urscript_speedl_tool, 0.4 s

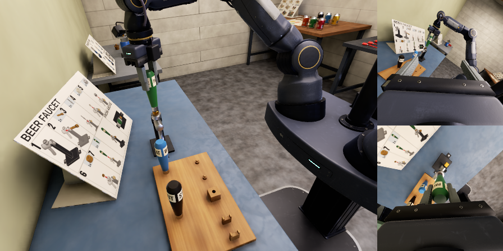R -134 246 559, 1 100 0, 47 0 88, 35. L 245 128 178, -60 7 80, 70 -44 56, 110. Base. Camera 1320, -4 59 80, 100 7 0

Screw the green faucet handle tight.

speedl(in_tool([-0.002, -0.001, 0.001, 0.01, 0.00, 2.08]), a=5) # right
rq_move(187) # right
speedl(in_tool([0.000, 0.000, 0.000, 0.00, 0.00, 0.00]), a=5) # left
rq_move(0) # left
set_base([0.000, 0.000, 0.000])
